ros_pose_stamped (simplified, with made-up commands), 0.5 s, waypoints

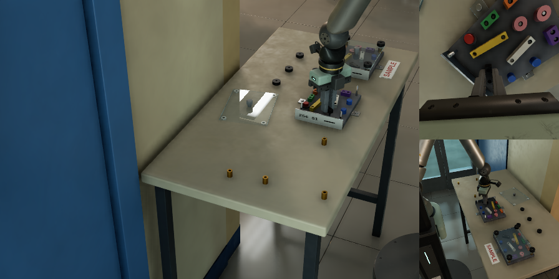R 100 -389 841, 0 0 -100, -82 58 0, 11. Camera 1689 48 1849, -73 -38 -57, -44 90 -3
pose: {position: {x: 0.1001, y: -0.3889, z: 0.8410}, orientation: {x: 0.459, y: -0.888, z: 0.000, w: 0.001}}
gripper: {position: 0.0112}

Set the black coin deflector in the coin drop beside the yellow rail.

pose: {position: {x: 0.1001, y: -0.3889, z: 0.8270}, orientation: {x: 0.459, y: -0.888, z: 0.000, w: 0.001}}
gripper: {position: 0.0000}
